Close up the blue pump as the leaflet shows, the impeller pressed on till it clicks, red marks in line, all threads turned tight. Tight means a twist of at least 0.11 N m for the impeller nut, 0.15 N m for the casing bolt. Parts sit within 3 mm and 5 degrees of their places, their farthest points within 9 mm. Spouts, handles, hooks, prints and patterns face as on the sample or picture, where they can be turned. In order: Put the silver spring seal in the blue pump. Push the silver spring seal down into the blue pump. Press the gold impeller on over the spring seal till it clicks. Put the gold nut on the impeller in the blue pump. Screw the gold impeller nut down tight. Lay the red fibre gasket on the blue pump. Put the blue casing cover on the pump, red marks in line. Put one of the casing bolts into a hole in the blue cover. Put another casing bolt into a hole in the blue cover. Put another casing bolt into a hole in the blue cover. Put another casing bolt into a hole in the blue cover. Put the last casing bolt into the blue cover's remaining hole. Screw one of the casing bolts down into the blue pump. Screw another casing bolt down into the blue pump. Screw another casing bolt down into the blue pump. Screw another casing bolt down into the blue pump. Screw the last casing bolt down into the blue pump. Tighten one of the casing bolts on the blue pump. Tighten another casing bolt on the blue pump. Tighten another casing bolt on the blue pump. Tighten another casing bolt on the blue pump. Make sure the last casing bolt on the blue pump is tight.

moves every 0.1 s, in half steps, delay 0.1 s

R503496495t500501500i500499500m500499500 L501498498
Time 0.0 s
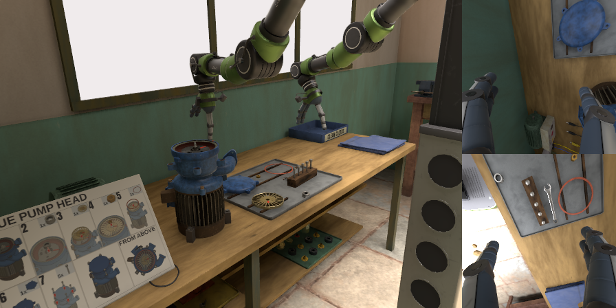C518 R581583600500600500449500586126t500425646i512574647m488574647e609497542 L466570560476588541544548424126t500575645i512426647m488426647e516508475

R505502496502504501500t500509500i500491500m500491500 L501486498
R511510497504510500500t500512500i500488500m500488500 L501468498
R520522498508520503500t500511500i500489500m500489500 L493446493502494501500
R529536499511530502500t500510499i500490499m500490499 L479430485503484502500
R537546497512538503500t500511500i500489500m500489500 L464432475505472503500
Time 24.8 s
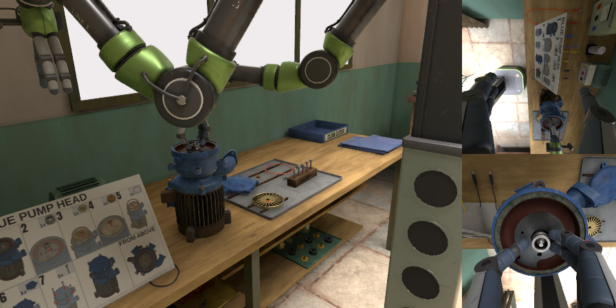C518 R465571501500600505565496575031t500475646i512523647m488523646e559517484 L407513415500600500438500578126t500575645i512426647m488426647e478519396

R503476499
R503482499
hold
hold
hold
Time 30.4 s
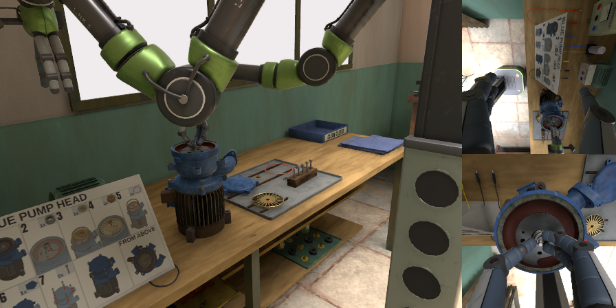C518 R464571502500600501566500575008t500487644i512512645m488513645e557515486 L408513415500600500438500578126t500575645i512426647m488426647e478519396

hold
R504526498
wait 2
R501504498502500497500
R504504498507500493500
R504494498512500489500
R504484498513500487500
R506478499512500489500
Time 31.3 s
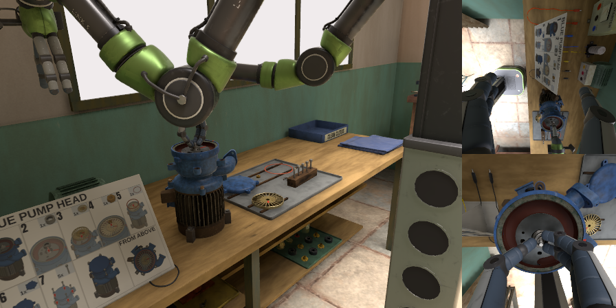C518 R464571502504600505565494575006t500488644i512511646m488511645e555515485 L407513415500600500438500578126t500575645i512426647m488426647e478519396

R507476500510500492500t500503499i500498500m500499500
Rt500497501i500503501m500502501
R506492499504500498500t500496502i500503501
hold
R501498498
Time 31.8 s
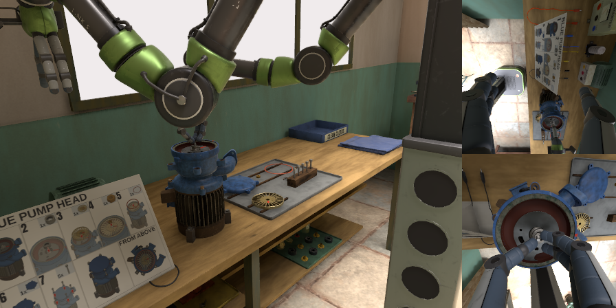C518 R465567502509599510565486575007t500488645i512512646m488511646e554514484 L407513415500600500438500578126t500575645i512426647m488426647e478519396

hold
R503500499
R504504500
R504508500
R503510499
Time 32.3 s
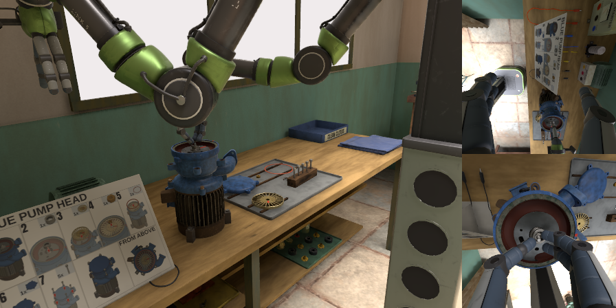C518 R464568502509599511565486575008t500487646i512512646m488512646e554514484 L407513415500600500438500578126t500575645i512426647m488426647e478519396

R503510499
R501510498
R501508498
R502508497
R504508498
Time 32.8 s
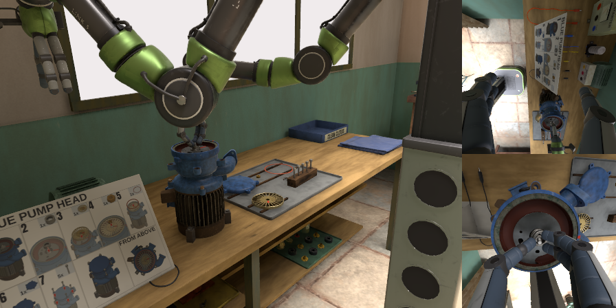C518 R464570502509599510565486575008t500487645i512512646m488512646e554514484 L407513415500600500438500578126t500575645i512426647m488426647e478519396

R504510498
R503510499
Rt500498501
Rt500498501
hold
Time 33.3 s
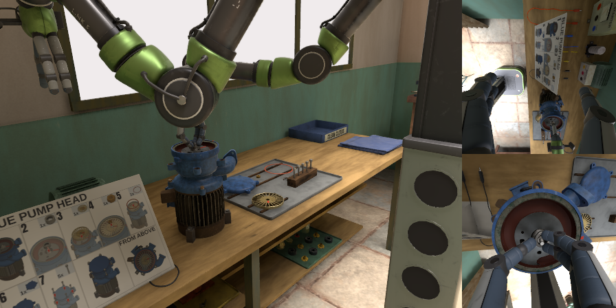C518 R464571501509599510565486575009t500486646i512512646m488512646e554514484 L407513415500600500438500578126t500575645i512426647m488426647e478519396

Rm500501501
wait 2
R504500500i500501501
R506492501
R506488501m500502501
R507484504m500501500
R507486504i500499500
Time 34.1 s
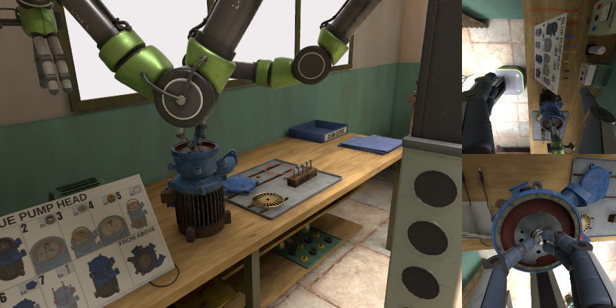C518 R464570501509599510565486575011t500485646i512513647m488513647e554514484 L407513415500600500438500578126t500575645i512426647m488426647e478519396

Rt500501500m500499500
R504498500
R504504500
hold
hold
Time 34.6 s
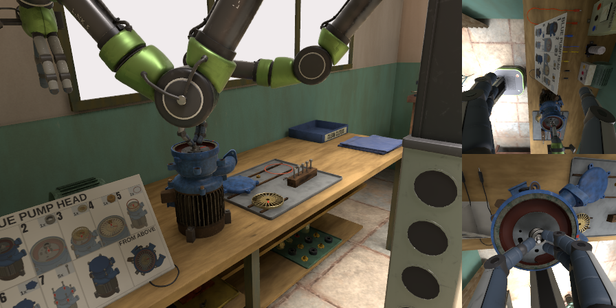C518 R465569502509599511565486575009t500486646i512512647m488512647e554514484 L407513415500600500438500578126t500575645i512426647m488426647e478519396

R503500499
hold
Rt500500499
hold
R504502500
R504506500
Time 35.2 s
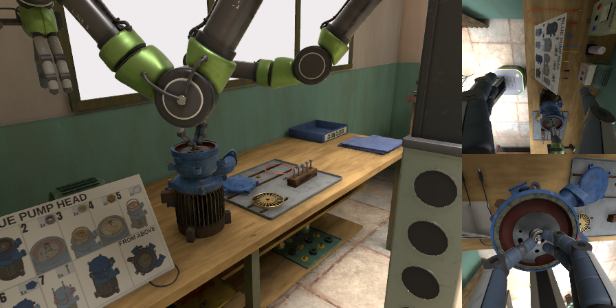C518 R465570502509599510565486575009t500486645i512512647m488512647e554514484 L407513415500600500438500578126t500575645i512426647m488426647e478519396

R504512500
R506514501
R506516501t500500501
R507516504
Rt500499502
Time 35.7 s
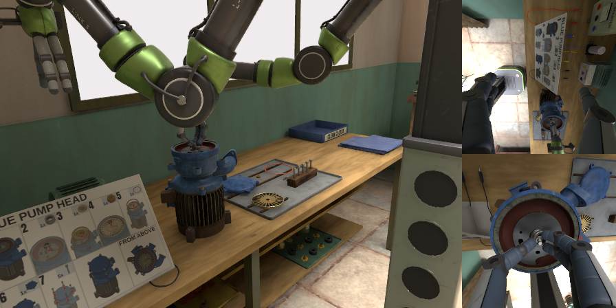C518 R464571501509599510565487575007t500488644i512512647m488512647e554514484 L407513415500600500438500578126t500575645i512426647m488426647e478519396

R508516505t500498502
R508518505
Rt500496503
hold
hold
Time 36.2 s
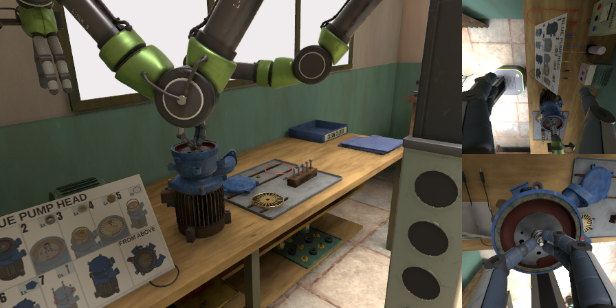C518 R464571501508599510565487575009t500486646i512512647m488512647e554514484 L407513415500600500438500578126t500575645i512426647m488426647e478519396

Rm500501500
R510516504t500502499
Rt500503499i500502501
Rt500504498m500503501
Rt500505498i500503501m500503502
Rt500506498
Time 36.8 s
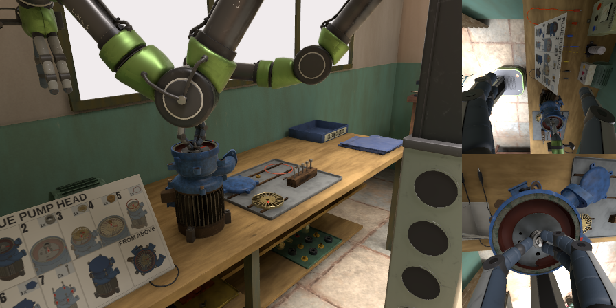C518 R464571502509599511565486575012t500483647i512511646m488511645e554514484 L407513415500600500438500578126t500575645i512426647m488426647e478519396

R502500501500500500500t500504498i500506501m500506502
R503496502t500500498i500510502m500510502
R507490504t500499498i500510502m500511503
R508482505499498502500i500504500m500508501 L504496500
R510474504495492504500t500500499i500499500m500501500
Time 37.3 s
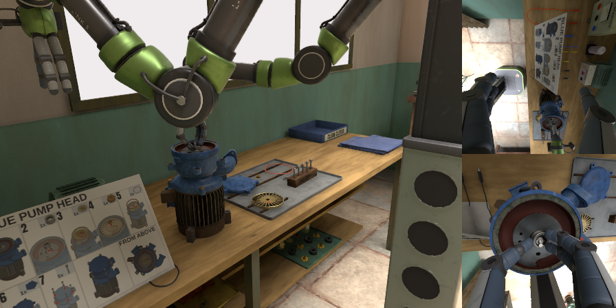C518 R464571502509599511565486575022t500481645i512520647m488520648e554514484 L407513416500600500438500578126t500575645i512426647m488426647e478519396

R509476501494490506500t500500499i500498499m500497499
R507480500494490506500t500499500
R504488500495494504500t500499501
hold
hold
